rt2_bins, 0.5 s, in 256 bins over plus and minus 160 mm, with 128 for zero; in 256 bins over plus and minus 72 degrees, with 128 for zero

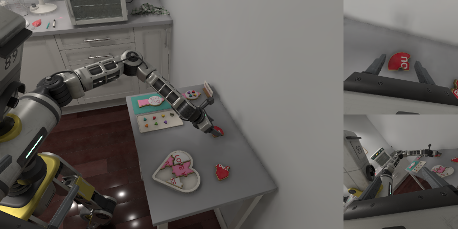R 279 -147 442, 2 98 -18, 92 -9 -39, 110. L 628 400 39, 64 30 -71, 42 -91 0, 78. Base. Camera 521 -296 790, -9 70 -71, 99 16 3

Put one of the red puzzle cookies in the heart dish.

0 128 128 128 128 128 128 0 130 129 116 128 128 128 81 128 128 128
